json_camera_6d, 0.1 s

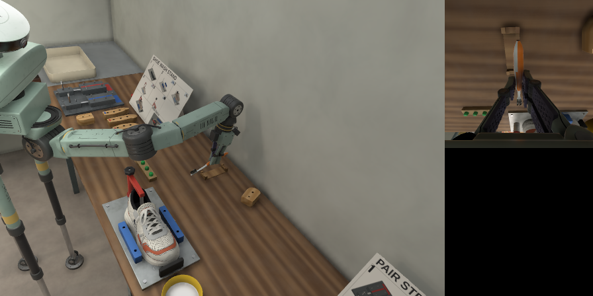R -35 45 1262, -28 82 50, 55 56 -62, 12. Base. Camera 916, 13 -78 -61
{"arm": {"position": [-0.035, 0.045, 1.262], "rotation": [0.789, -0.099, 0.606, 0.547, 0.562, -0.620], "gripper": 0.012}, "base": [0.000, 0.000, 0.000]}

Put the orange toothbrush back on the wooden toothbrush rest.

{"arm": {"position": [-0.042, 0.044, 1.278], "rotation": [0.754, -0.043, 0.656, 0.561, 0.561, -0.609], "gripper": 0.001}, "base": [0.000, 0.000, 0.000]}
